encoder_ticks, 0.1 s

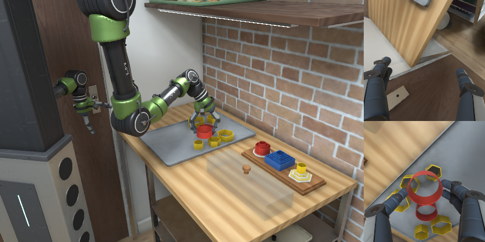R joints 22 -1 103 -34 -83 -120, 436 -427 87, -1 1 -100, -11 99 1, 64, tips 0 -41 145, 12 41 146, -12 41 146. L joints -18 -8 112 4 -108 -3, 457 79 100, 53 -27 -80, -76 27 -60, 126, tips 0 75 145, 12 -74 147, -12 -74 147. Torso joints 769. Base. Camera -713 -603 682, 88 21 -43, 21 -98 -4
2295,2038,3224,1657,1104,685,64,0,-41,145,12,41,146,-12,41,146,1846,1955,3325,2090,825,2009,126,0,75,145,12,-74,147,-12,-74,147,769,0,0,2048

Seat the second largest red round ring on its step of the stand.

2411,2070,3204,1696,1156,582,50,0,-32,144,12,34,146,-12,33,146,1846,1956,3325,2090,824,2009,126,0,75,145,12,-74,147,-12,-74,147,769,0,0,2048
